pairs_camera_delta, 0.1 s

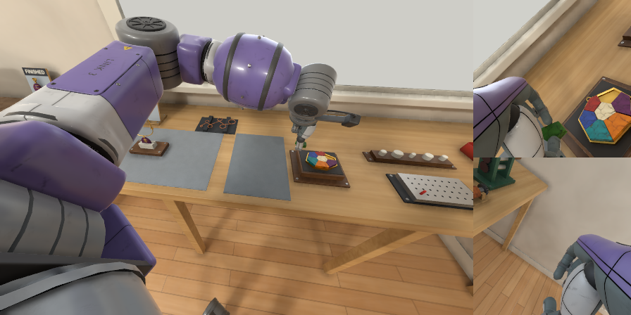R 650 226 96, 0 70 71, 99 7 -8, 16, tips 17 25 107, 17 69 108, 6 43 74, -10 40 66. L 192 -41 481, 0 70 71, -45 64 -63, 10, tips 18 -29 107, 18 -63 108, 6 -45 63, -10 -43 56. Base. Head 40 46. Camera 393, 0 -70 -71

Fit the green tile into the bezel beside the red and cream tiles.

R: rotation rx=+0.1 ry=+0.0 rz=+0.0 grip=+1 thumb thumb_x=+0 thumb_y=+0 thumb_z=+0 index index_x=+0 index_y=+0 index_z=+0 middle middle_x=+0 middle_y=+0 middle_z=+0 ring ring_x=+0 ring_y=+0 ring_z=+0 | L: position x=+64 y=+11 z=-5 rotation rx=+0.1 ry=+0.6 rz=+0.6 grip=-10 thumb thumb_x=+0 thumb_y=-6 thumb_z=-3 index index_x=+1 index_y=+7 index_z=-3 middle middle_x=+0 middle_y=+0 middle_z=+0 ring ring_x=+0 ring_y=+0 ring_z=+0
